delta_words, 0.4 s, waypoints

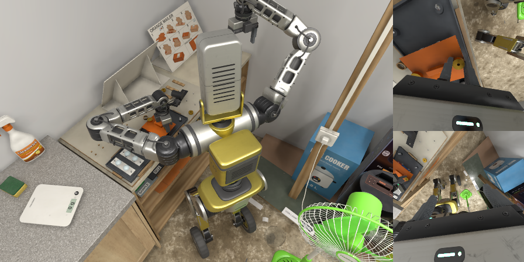R 156 650 987, 0 100 0, 90 0 44, 110. L -208 1011 830, 0 100 0, 38 0 -93, 26. Base. Camera 1088, -4 78 62, 100 6 0

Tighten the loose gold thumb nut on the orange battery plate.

R right 0 L right 0 tipaway 1 cw 56 close 26 B500500500
